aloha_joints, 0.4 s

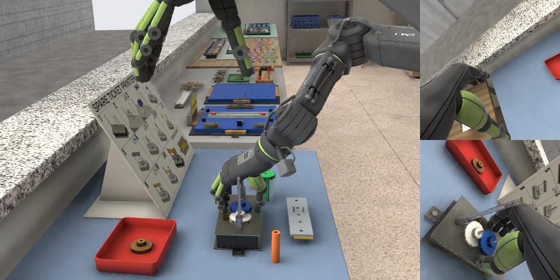R joints 94 52 -117 113 40 -69 76, 500 -274 54, -1 -26 -96, 100 -6 0, 53, tips 15 12 124, 21 80 126, 4 81 125, -12 78 122, -27 80 110. L joints 111 20 -73 80 -107 98 -124, 551 66 410, 0 0 -100, -100 0 0, 96, tips 15 12 123, 21 -106 124, 4 -106 125, -13 -107 122, -28 -104 102. Torso joints 416. Base. Camera 503 619 513, 6 -94 -33, -100 -5 -3
[1.944, 0.357, -1.279, 1.389, -1.860, 1.709, -2.168, 1.00, 0.015, 0.012, 0.123, 0.021, -0.106, 0.124, 0.004, -0.106, 0.125, -0.013, -0.107, 0.122, -0.028, -0.104, 0.102, 1.647, 0.909, -2.038, 1.973, 0.700, -1.209, 1.332, 0.55, 0.015, 0.012, 0.124, 0.021, 0.080, 0.126, 0.004, 0.081, 0.125, -0.012, 0.078, 0.122, -0.027, 0.080, 0.110, 0.416, 0.000, 0.000, 0.000]

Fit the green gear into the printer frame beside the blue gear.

[1.943, 0.358, -1.280, 1.391, -1.861, 1.709, -2.167, 1.00, 0.015, 0.012, 0.123, 0.021, -0.106, 0.124, 0.004, -0.106, 0.125, -0.013, -0.107, 0.122, -0.028, -0.104, 0.102, 1.674, 0.909, -2.050, 1.979, 0.718, -1.209, 1.330, 0.56, 0.015, 0.012, 0.124, 0.021, 0.080, 0.126, 0.004, 0.082, 0.125, -0.012, 0.081, 0.122, -0.027, 0.083, 0.110, 0.417, 0.000, 0.000, 0.000]
